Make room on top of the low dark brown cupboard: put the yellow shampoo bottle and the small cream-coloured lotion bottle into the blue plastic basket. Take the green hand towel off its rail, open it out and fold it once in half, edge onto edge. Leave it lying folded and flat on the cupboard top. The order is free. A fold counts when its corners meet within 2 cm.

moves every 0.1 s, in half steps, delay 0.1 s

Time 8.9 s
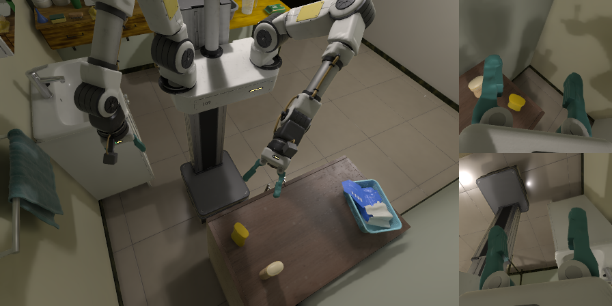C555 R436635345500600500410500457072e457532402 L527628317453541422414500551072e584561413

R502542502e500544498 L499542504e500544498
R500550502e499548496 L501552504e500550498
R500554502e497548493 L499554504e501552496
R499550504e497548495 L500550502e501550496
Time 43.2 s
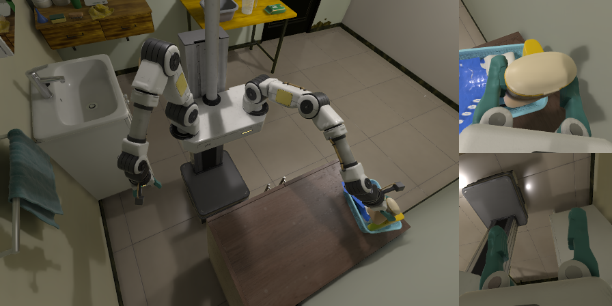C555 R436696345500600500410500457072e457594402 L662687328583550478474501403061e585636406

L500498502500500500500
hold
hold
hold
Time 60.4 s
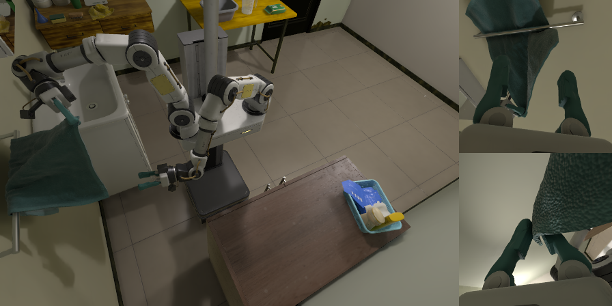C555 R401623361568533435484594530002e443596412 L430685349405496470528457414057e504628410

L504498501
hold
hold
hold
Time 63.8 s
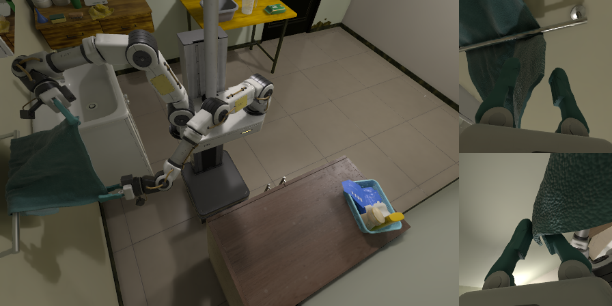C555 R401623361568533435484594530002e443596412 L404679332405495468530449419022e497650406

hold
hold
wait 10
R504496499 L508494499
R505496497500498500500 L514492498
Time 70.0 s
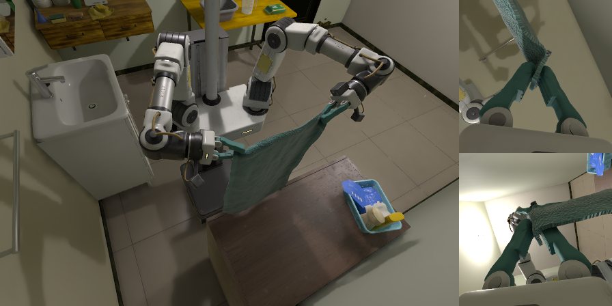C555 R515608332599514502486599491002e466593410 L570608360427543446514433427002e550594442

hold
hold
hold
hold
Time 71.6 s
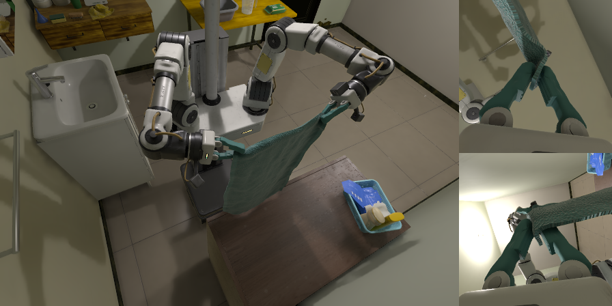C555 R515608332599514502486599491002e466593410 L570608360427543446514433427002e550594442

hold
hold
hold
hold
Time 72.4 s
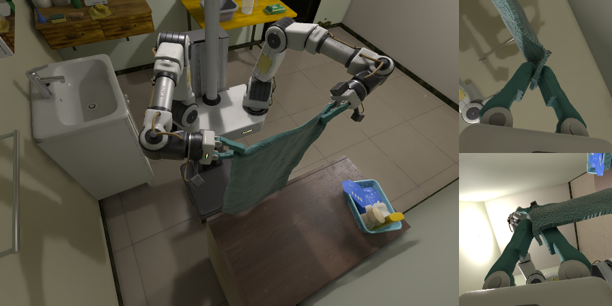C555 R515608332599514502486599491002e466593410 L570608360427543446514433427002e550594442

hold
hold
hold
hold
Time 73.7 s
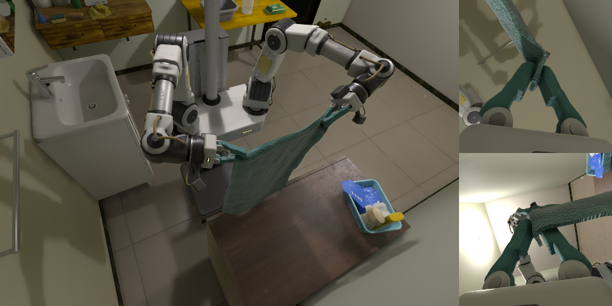C555 R517610329599514501486599492002e464593407 L571609357430543443515430430002e550594440

R523538429502514500500e462516440 L537538431484476484500
R525542425502516498500 L539542427485474482500
R523546425502518498500 L539546427485474480500
R525552427502518500500 L539552431485472478500
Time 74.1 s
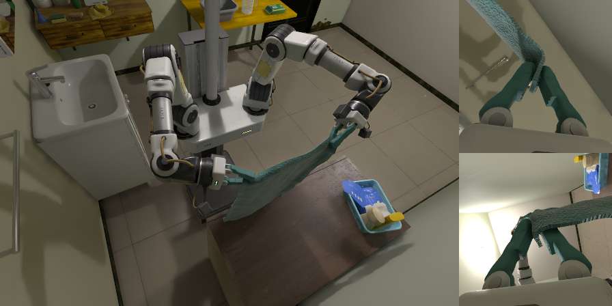C555 R522616318599514495486599494002e457596396 L577616345441543432517424437002e548596433

R525556427502516500500 L538556433485472478500
R524556431502516500500 L538556437489474478500
R524558433502516500500 L535558439491474478500
R521564438502516500500 L533562442491476480500
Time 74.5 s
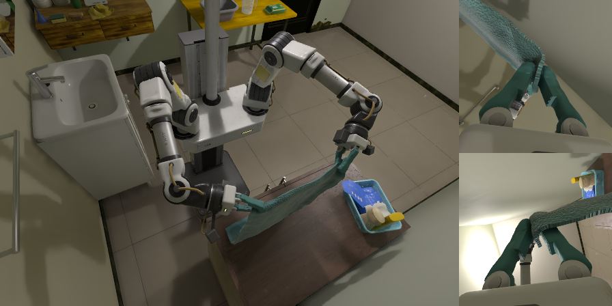C555 R529628303598513486486599498002e454602383 L584628330461543418515416448002e547598426

R519570442502514500500 L530568448491478480500
R518576446502514500500e497548441 L529574452495478481500
R516580448502512500500 L529578454496480483500
R515582452502512500500 L527582457498482484500e491536448
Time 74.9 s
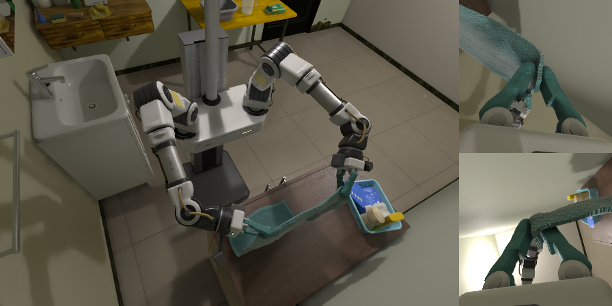C555 R534641291597514478486599500002e454609372 L590641318479543412511412454002e545603418

R515584454502512500500 L524584459498482484500e492542446
R515584456502512500500 L524584459498482484500e491544448
R513582455502510500500 L524580461496482485500
R510572459502510500500 L523572465498484486500
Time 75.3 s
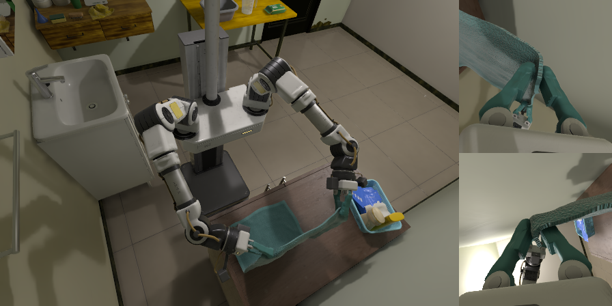C555 R538657282595514473487599503002e455620362 L594657309493543410507410456002e544610408

R509562467 L520562473498486488500
R504546476500508500500 L513544482499490492500
R500530486 L509528491499492494500
R495514491 L505514497
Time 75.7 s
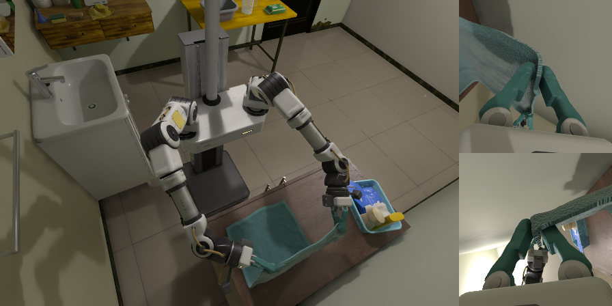C555 R541669276594514469487599504002e458629355 L598669303504542410503409458002e544617401

hold
hold
hold
hold
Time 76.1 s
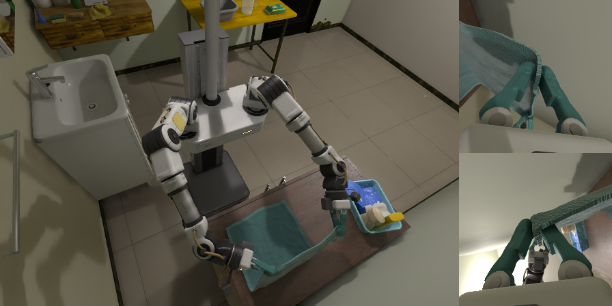C555 R542671275594514468487599504002e459631355 L598671302506542410503409458002e543619400

hold
hold
hold
hold
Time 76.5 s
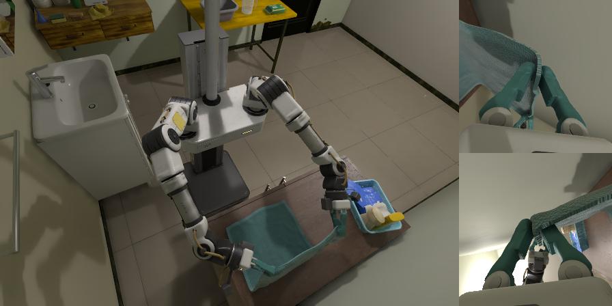C555 R542671275594514468487599504002e459631355 L598671302506542410503409458002e543619400

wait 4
R492508503500502502500 L501508506
R489520508502502502500 L498520512
R484540516503502507500 L493540517502500500500
R476558523503500508500e482512495 L488558525504500501500
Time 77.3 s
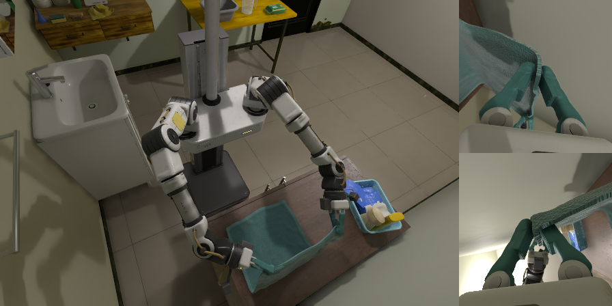C555 R542673275594514468486599504002e459631355 L598673302506542410503409458002e543619400

R471574532502500510500e476514496 L485576532506500501500
R468582540504500513500e474514496 L482584540506498501500
R466586550506498517500 L477586547508498501500
R464582555507498519500 L476582555510498499500
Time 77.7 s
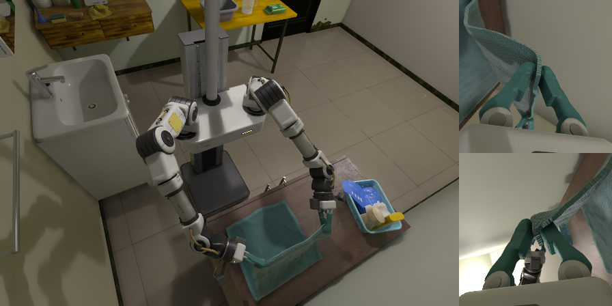C555 R537688283593522469479598507002e455633354 L594688309506545411504411455002e541622398

R463580559507498521500 L471580562512500500500
R460578563507498523500 L470578566512500500500
R460574563506496525500 L470576566512500502500e475520490
R460570563506496525500e487492506 L470574566512500502500
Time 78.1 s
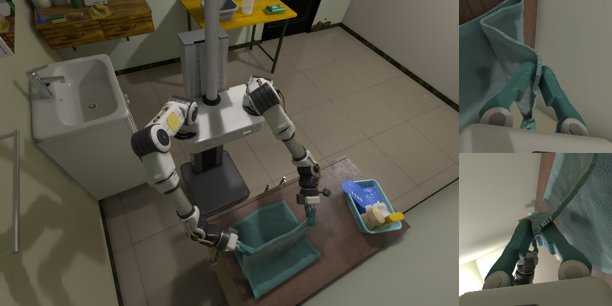C555 R532703294589535473466594510002e451632355 L589703320506552415504414449002e537624397

R460570563506496525500e487494506 L470572568514500502500
R460570565508496527500e489496504 L468570568514500500500
R460564565506496527500e495492505 L470564568514500500500
R462556563506498525500e495490505 L470556564512500500500
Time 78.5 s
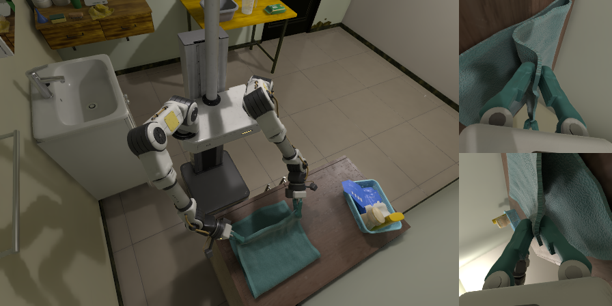C555 R525717307583551478451586513002e449631356 L583717332506558419504419442002e533627396

R468542554505498519500 L475544557510500501500
R471532544504500515500 L479534549508500501500
R477520531502500510500 L485520534506500501500
R485512522 L491512523
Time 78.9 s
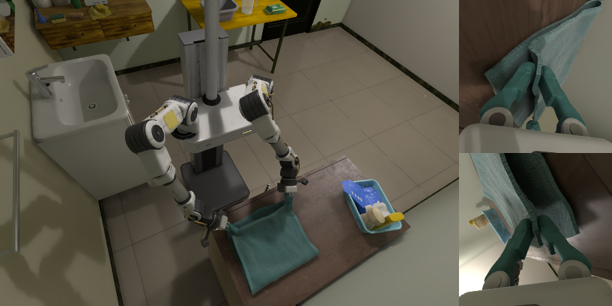C555 R520725317578560480442580515002e447629357 L578725342505563422504422437002e530630395

R490504511 L496506514
R493500503500500502500
L501500504
hold
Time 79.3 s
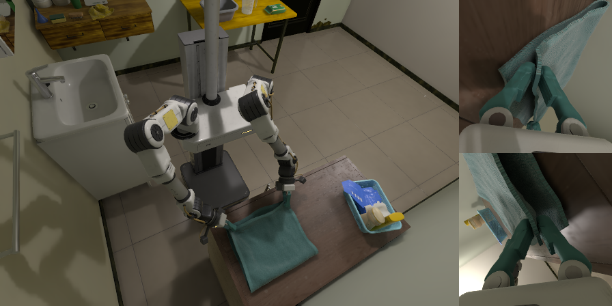C555 R520726319577561481441579515002e447629358 L577726344505564423504423437002e529630395

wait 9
R494500499 L499500504
R492502499 L499502506
R492504499 L499504506
R492504499 L499504506
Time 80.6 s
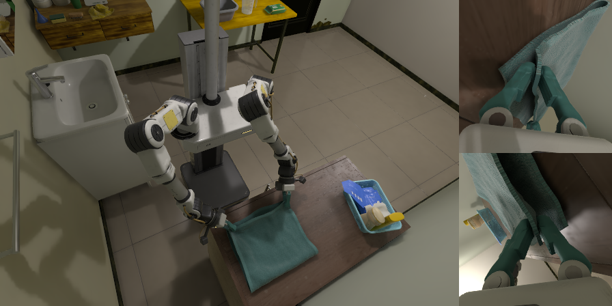C555 R519726318577561481440579515002e447629358 L577726344505564423504423437002e529630395

R492504499 L497504506
R492504499500502502521 L497502508500498500521
L499502506
L501500504
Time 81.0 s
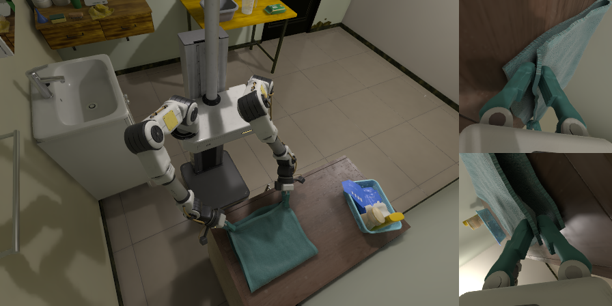C555 R519727318576562481440579515002e447629357 L576727345505563423505423437002e528630395

hold
hold
hold
hold
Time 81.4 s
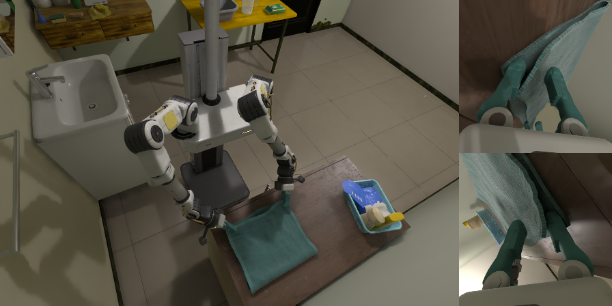C555 R518727318576562481440579516023e447629358 L576727345506564423505423437023e528630395

R495498503 L499498506
R489496504 L498496512
R479494507 L498494524
R470490510500500500506 L497490534502502500506
R460478512 L498478542504504503500
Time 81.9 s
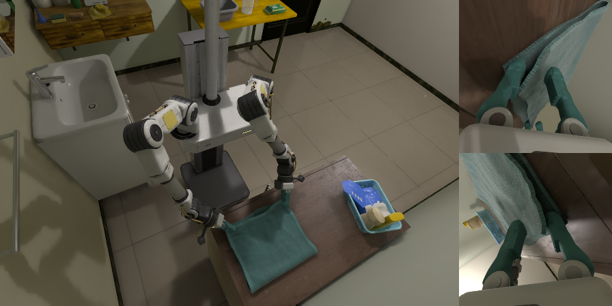C555 R516727319576562481440578516023e446628358 L576727347506564423505423437023e528630395

R454466513500500500516 L497466550507506507516
R449452515 L496454554511510510500
R451444515500498500508e492448543 L496444554514514514520
R456442512 L497442548514516514500
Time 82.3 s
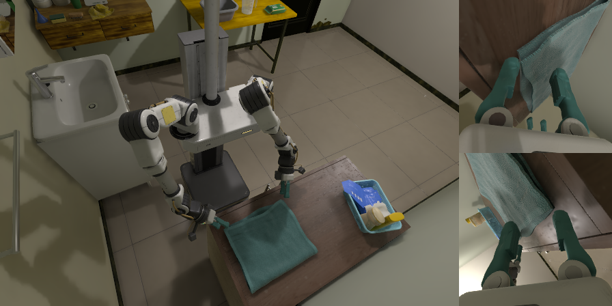C555 R507721321576562480440578516039e444621364 L575721356501567426505426433039e530622400

R464446511500500500503 L498448542514514514503
R475460508500500500500 L500462530511510510500
R485474506 L499474520507508507500
R493486503 L501488510
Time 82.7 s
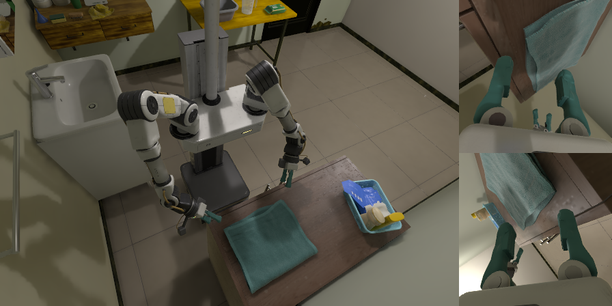C555 R500711323576562480440578516050e444612372 L575711364488573433505433426050e534611409

hold
L502498502
hold
hold
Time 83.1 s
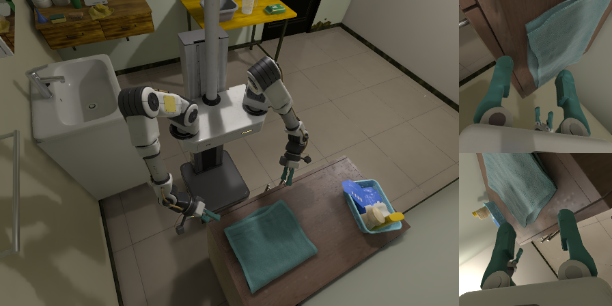C555 R499710323576562481440578516050e444611373 L575710365486574434504434425050e535609410

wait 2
R500498502 L498498502
hold
R497498504
hold
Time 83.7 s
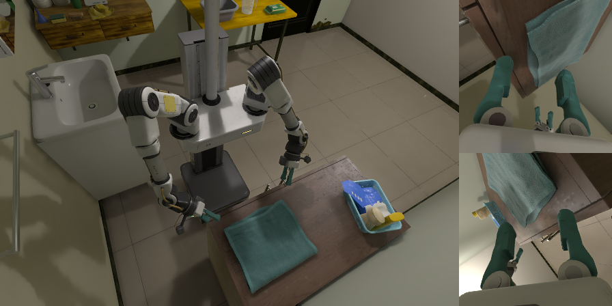C555 R499710323576562481440578516050e444611373 L574710365486574434504434425050e535609410

hold
hold
hold
hold
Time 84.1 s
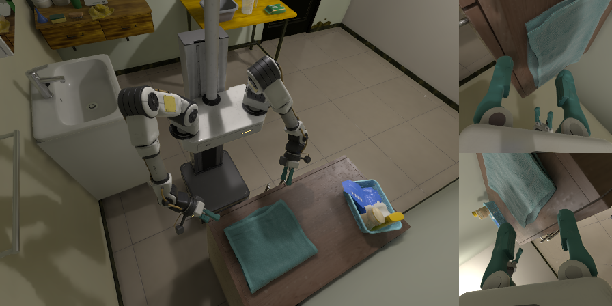C555 R498710323576562481440578516050e444611373 L574710365486574434504434425050e535609410

hold
hold
hold
hold
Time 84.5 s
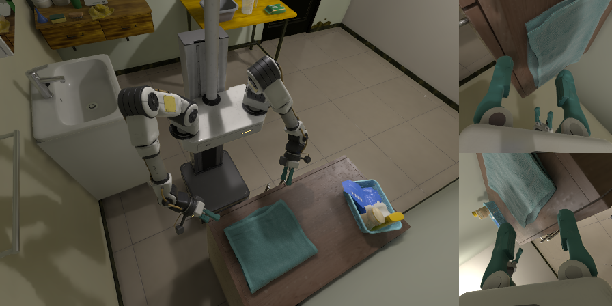C555 R498710323576562481440578516050e444611373 L574709365486574434504434425050e535609410

done
